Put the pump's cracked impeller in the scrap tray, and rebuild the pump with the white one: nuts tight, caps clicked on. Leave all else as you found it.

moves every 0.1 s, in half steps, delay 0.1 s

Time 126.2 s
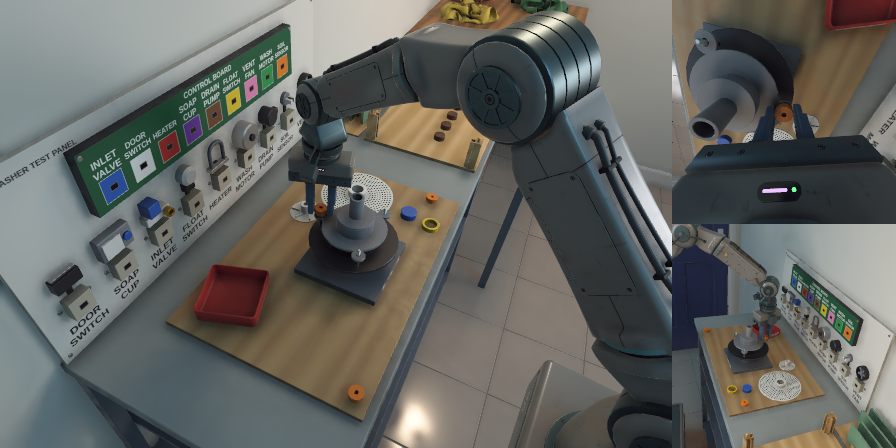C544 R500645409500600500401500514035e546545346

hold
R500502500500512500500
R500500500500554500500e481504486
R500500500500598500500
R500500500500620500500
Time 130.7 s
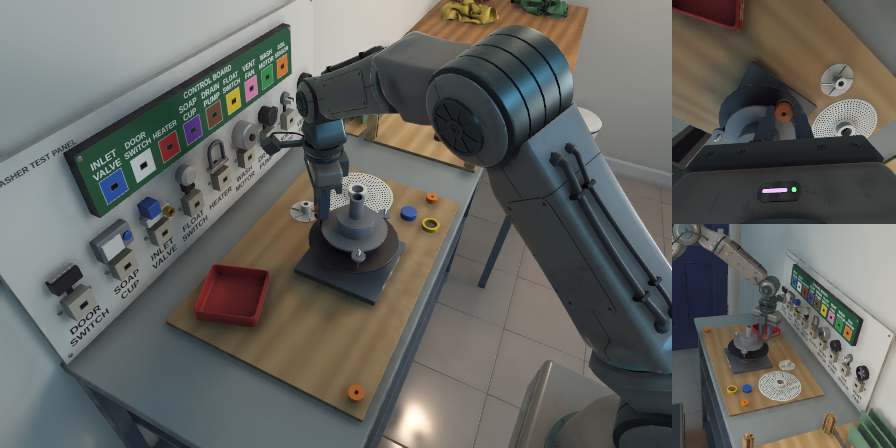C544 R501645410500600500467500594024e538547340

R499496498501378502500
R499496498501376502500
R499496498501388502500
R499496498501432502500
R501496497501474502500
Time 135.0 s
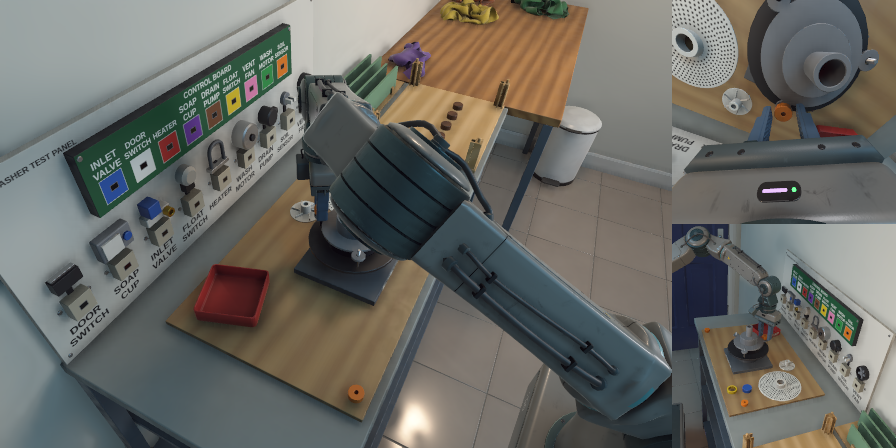C544 R500644409500600500507500400034e517563326

hold
hold
R502500499500498500500
R502500499500464500500
R502500499500416500500e514484507
R502500499500384500500
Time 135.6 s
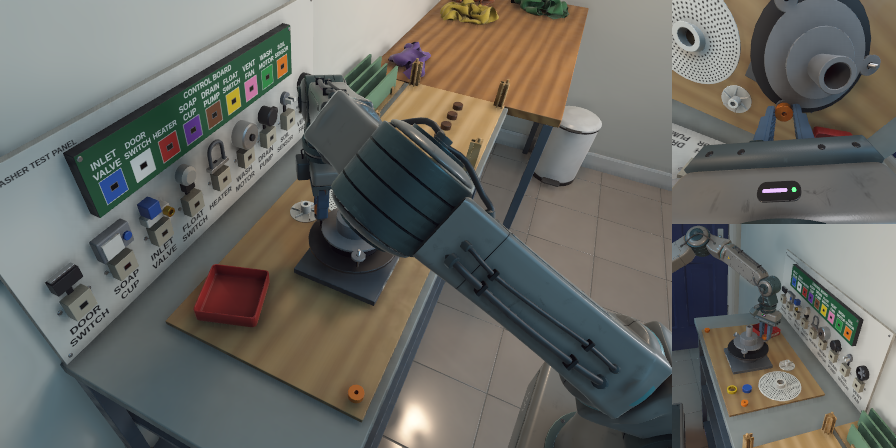C544 R500644410500600500524500403024e517562326

R500500500500376500500
R500500500500376500500
R500500500500376500500e526476514
R500500500500376500500
R500500500500376500500
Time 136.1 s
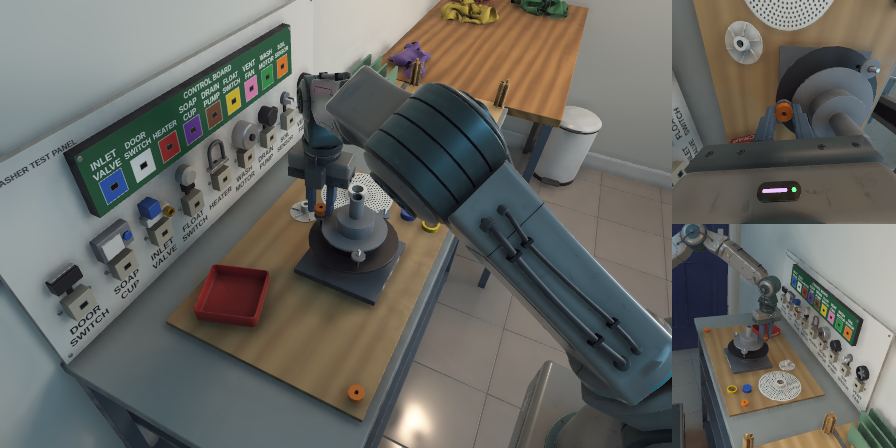C544 R500644410500600500598500479024e524556330

R500500500500376500500
R500500500500376500500e527480516
R500500500500376500500
R500500500503376501500
R500500500503376501500
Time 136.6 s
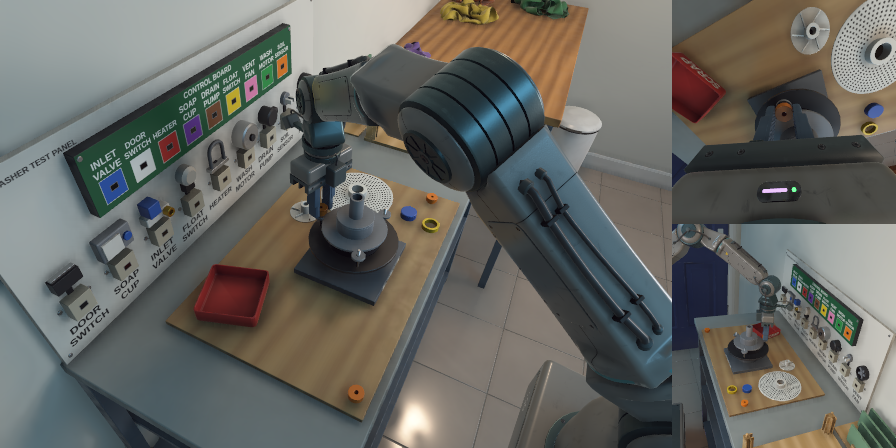C544 R500644410500600500561500579024e531550335

R500498500500378500500e527488516
R500498500502378499500
R500498500502376499500
R500498500500376500500
R500498500500376500500
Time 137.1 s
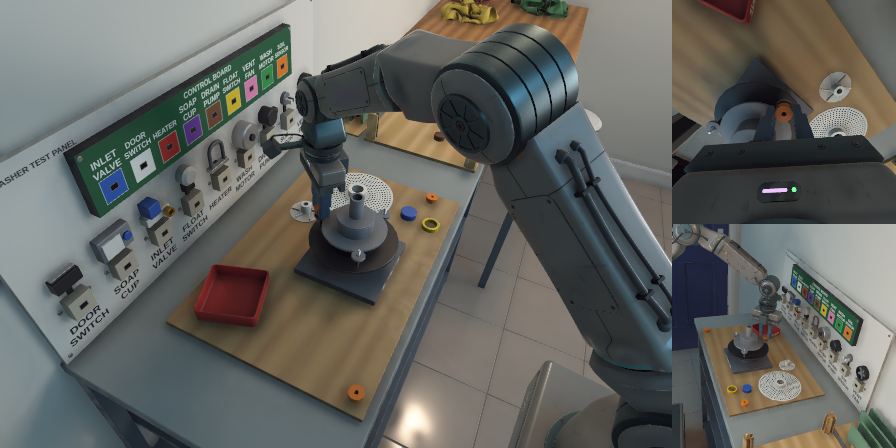C544 R500644410500600500455500589024e539547340

R500498500500376500500e526492519
R500498500501378502500
R500498500501414502500
R500498500500462500500
hold
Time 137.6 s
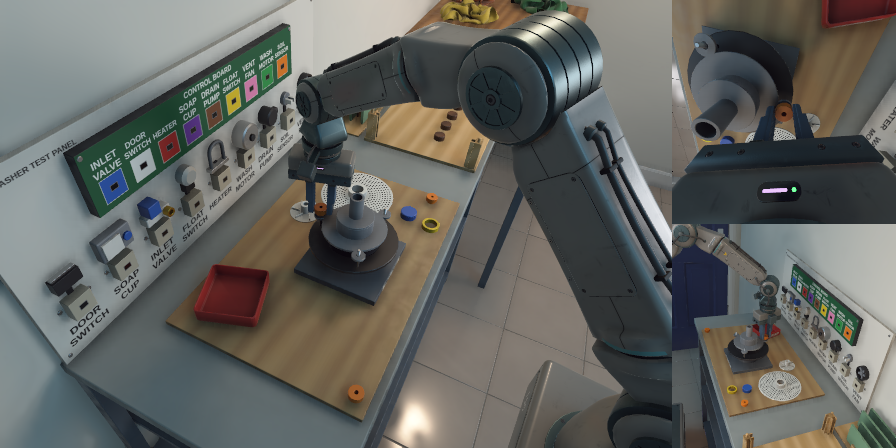C544 R500644409500600500401500516024e546545346

hold
R500498500501500502510
hold
hold
hold
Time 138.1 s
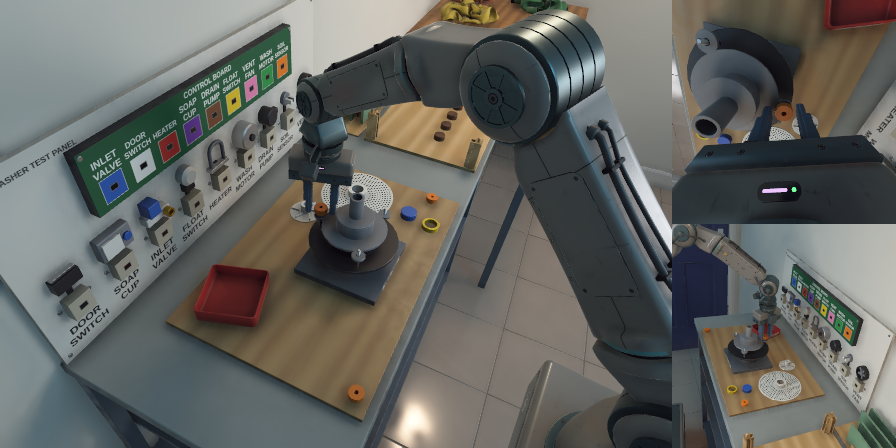C544 R500644409500600500401500514034e546545346

R500500500500514500500
R500500500500560500500
R500500500498602501500
R500502500498620501500e469508477
R502500499500622500500
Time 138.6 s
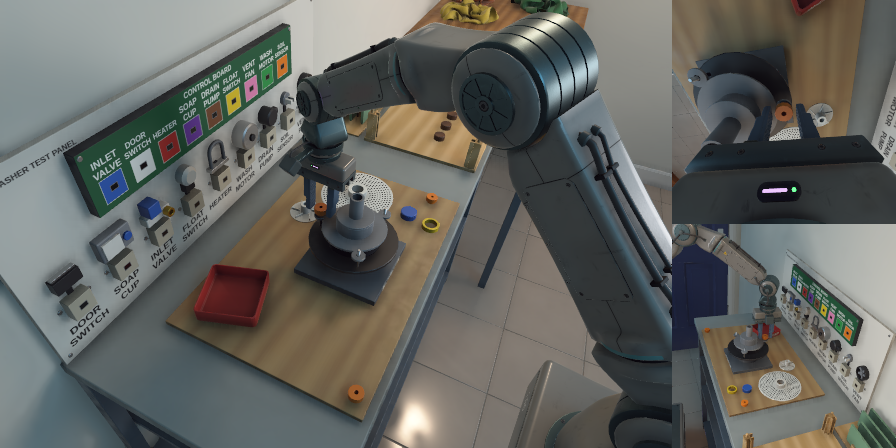C544 R500644410499600500420499560034e544545344

R499500498499624498500
R500500500498624501500
R501500502498624501500
R502500499500622500500e468514476
R499500498499622498500
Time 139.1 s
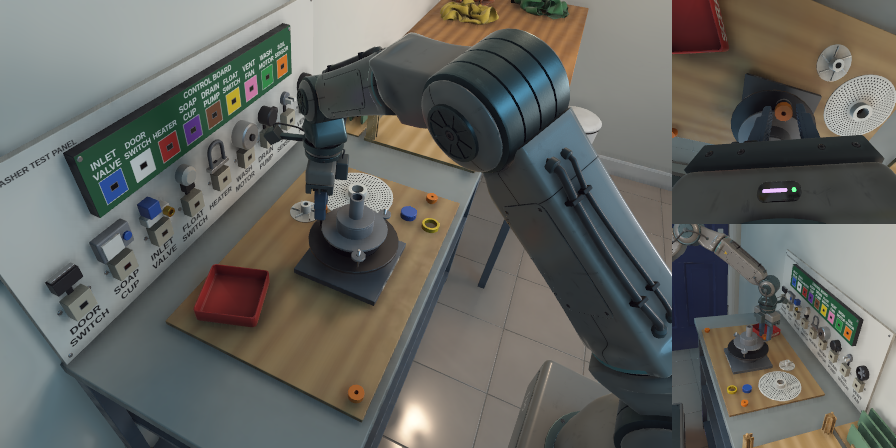C544 R501644410500600500521500598034e537547338

R499500498500624500500
R501500502500624500500
R503500501498624501500e468522480
R500502500498622501500
R499502498500622500500
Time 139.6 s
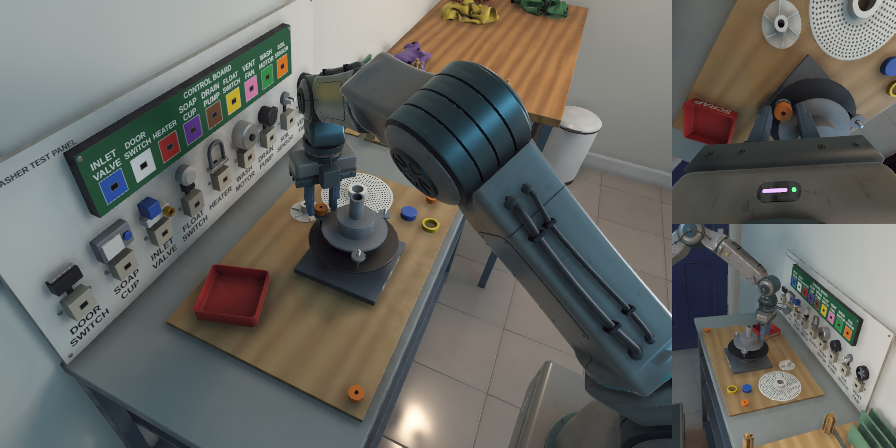C544 R501644410500600500597500524034e528552333

R500500500500624500500
R500500500500624500500
R500500500500622500500e469530485
R500500500500622500500
R500500500500624500500
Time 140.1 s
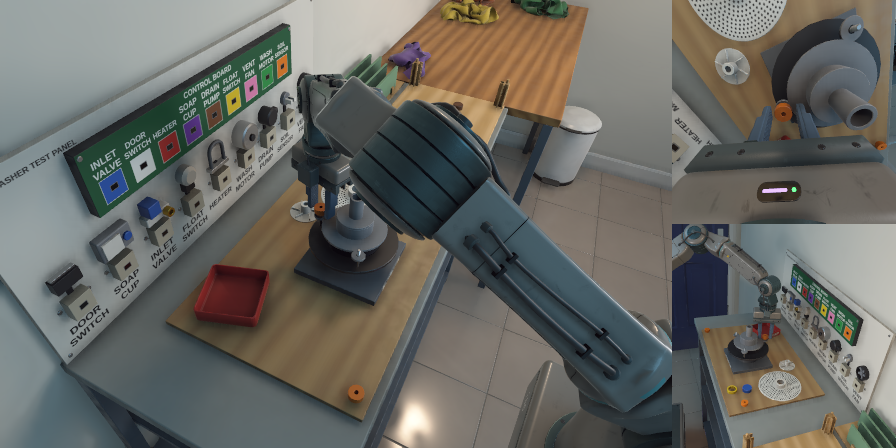C544 R501644409500600500564500423034e521558328

R500500500498610501500
R500500500498564501500
R501500502500522500466
hold
hold
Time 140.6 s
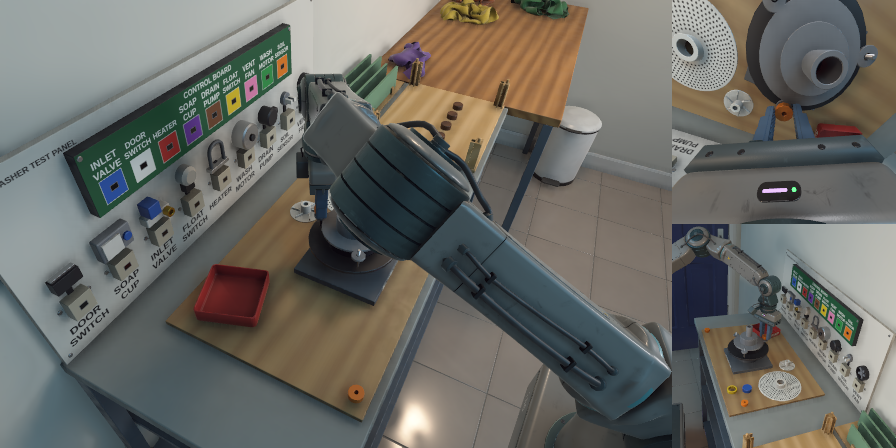C544 R500644410500600500506500400025e517563326

hold
R502502499500484500500
R502500499500440500500e507490503
R502500499500398500500
R502500499500378500500
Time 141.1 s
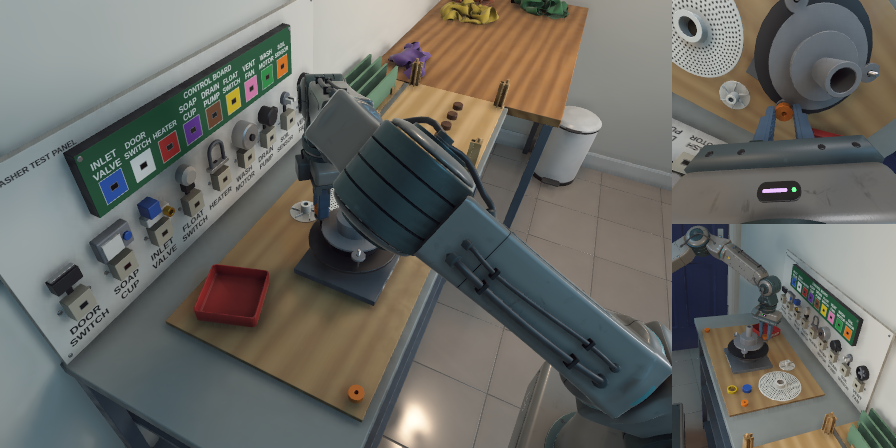C544 R500644410500600500534500406025e518562326

R500500500502374499500
R500500500500376500500e525476512
R500500500501376502500
R500500500501376502500
R500500500500376500500
